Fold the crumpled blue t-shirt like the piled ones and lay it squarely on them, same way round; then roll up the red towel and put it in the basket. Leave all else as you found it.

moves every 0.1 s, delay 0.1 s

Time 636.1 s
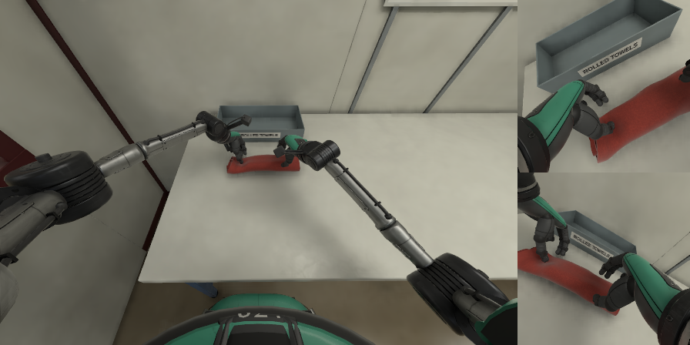C550 R522619366475594524492473596042t515518624i524575626m507576626r490540566l479539560e585594262 L485630377528594480496480402042t515482624i524425626m506425625r490459566l479460559e423562294 E500546

R500501496503499500500
hold
Lt497498500
hold
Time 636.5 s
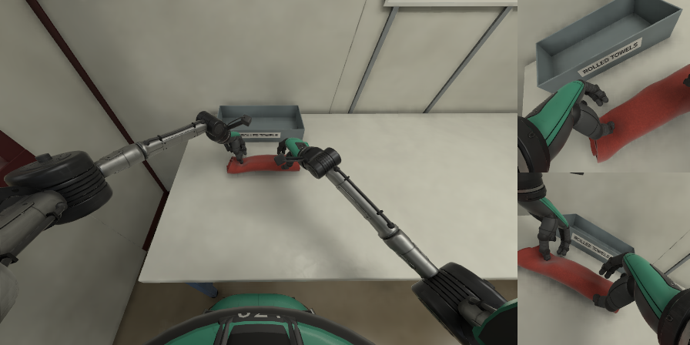C550 R522619364474592528491469595042t515518624i524575626m507576626r490540566l479539560e586595259 L485630377528594480496480402042t515482624i524425626m506425625r490459566l479460559e423562294 E500546

hold
L499500500t497499501
L499497500
L499493500501499500500
L499489500502499500500
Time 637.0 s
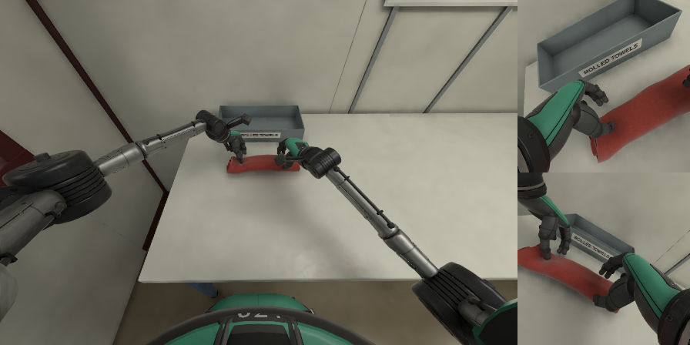C550 R522619364474592528491469595042t515518624i524575626m507576626r490540566l479539560e586595259 L485629377528594480497480402041t515481625i524425626m506425625r490459566l479460559e423562294 E500546

L499487499503500500500
L500487498504501500500t499500499
L501488498505501501500t501500499
L500489499505501501500t502501500
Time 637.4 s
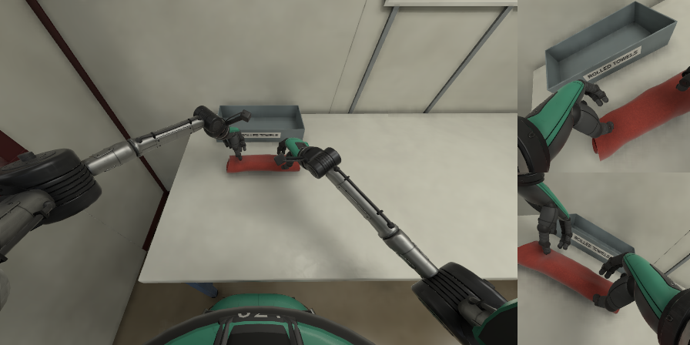C550 R522619364474592528491469595042t515518624i524575626m507576626r490540566l479539560e586595259 L484624377528595484497485401041t513481625i524425626m506425625r490459566l479460559e420560293 E500546

L501490498505501500500t502501500e490494497
L500491497506501500500
L500493495506501501500
L500496494506501501500
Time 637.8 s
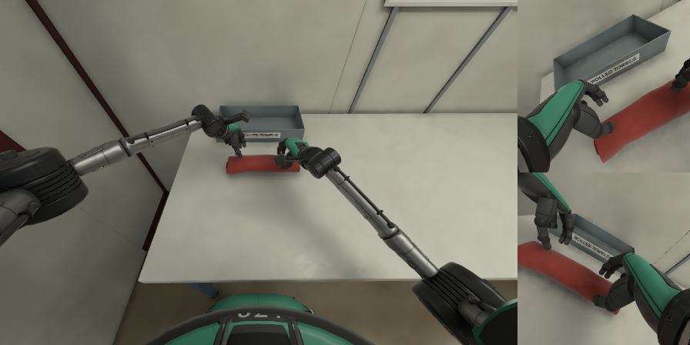C550 R522619364474592528491469595042t515518624i524575626m507576626r490540566l479539560e586595259 L484620377527596492496493400041t515481624i524425626m506425625r490459566l479460559e416559292 E500546

L501498493505501500500
L500499492505500500500
L500499491506500500500
L500499491506501500500
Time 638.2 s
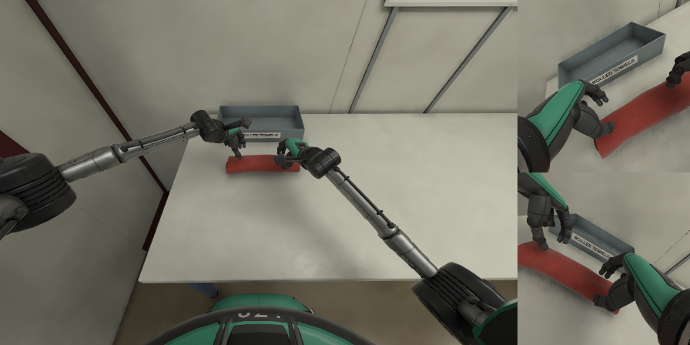C550 R522620364474592528491469595042t515518624i524575626m507576626r490540566l479539560e586595259 L485619374526597500495501400042t515482624i524425626m506425625r490459566l479460559e412559290 E500546

L500498492505501501500
L500499492505500501500
L501500491506500500500
L500499491506501500500
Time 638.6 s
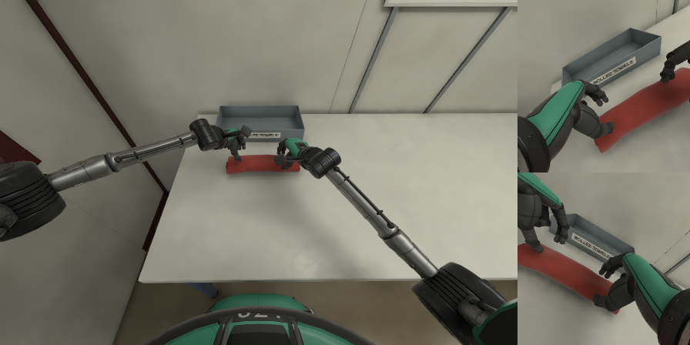C550 R522620364474592528491469595042t515518624i524575626m507576626r490540566l479539560e586595259 L485619370525596508494510401042t515482624i524425626m506425625r490459566l479460559e408561287 E500546

L500499491505501501500
L500500492505500501500
L501501492506500500500
L500501491506501500500
